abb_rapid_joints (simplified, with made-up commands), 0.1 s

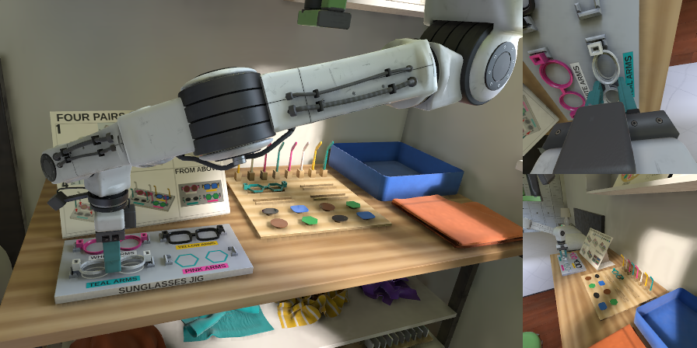R joints -108 80 113 65 -91 -65 123, 495 533 44, 0 0 -100, -99 -14 0, 30. Torso joints 462. Base. Camera -172 419 508, 90 -23 -37, -21 -97 9
MoveAbsJ [-107.8,80.3,113.0,64.9,-90.7,-65.2,122.9], v10, fine, tool0;
g_MoveTo 29.7;
Set_torso [461.9];
Set_base [0.0,0.0,0.0];

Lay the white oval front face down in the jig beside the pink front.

MoveAbsJ [-107.8,79.2,112.9,63.8,-90.5,-64.6,123.3], v60, fine, tool0;
g_MoveTo 24.0;
